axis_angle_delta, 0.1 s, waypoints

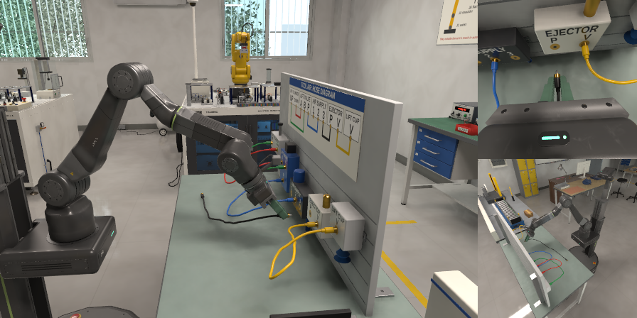R 747 -214 122, 63 0 -78, 1 -100 0, 12. Base. Camera 542 -1083 570, 9 95 -31, 100 -9 0

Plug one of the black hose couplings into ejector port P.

position: 2.0 0.0 0.0; rotation: -0.18 -0.97 0.14 0.7; gripper: 0.0
base: -0.1 0.0 0.0
